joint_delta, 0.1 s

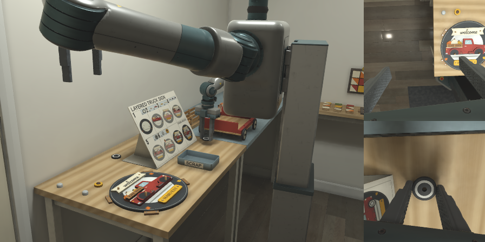R joints 76 83 -120 122 -119 54 -25, 341 -481 39, 0 0 -100, -96 28 0, 45. L joints 111 60 -85 117 111 -106 60, 485 328 479, 0 0 -100, 0 -100 0, 128. Torso joints 828. Base. Camera -116 1121 636, 33 -90 -29, -93 -36 2

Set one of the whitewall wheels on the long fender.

R523512525547518554512490 L500500500499500500499500 B500500500
